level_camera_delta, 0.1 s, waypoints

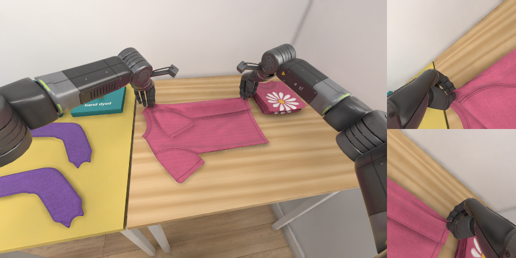R 228 421 579, 2 100 -7, -18 7 98, 0, tips 16 43 122, 21 58 125, 4 57 125, -12 52 122, -28 54 109. L -148 421 512, 1 100 -7, 17 -8 -98, 0, tips 15 -45 121, 20 -59 125, 4 -58 124, -12 -55 122, -28 -57 109. Base. Camera 476, 2 73 68, 100 -3 0

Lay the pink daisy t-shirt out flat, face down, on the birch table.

R498513512504500501500t503528485i499481492m501492496r500501500l500501500 L498513511500500500500t503477487i500517493m500507497r500500500l500500500 B500499500
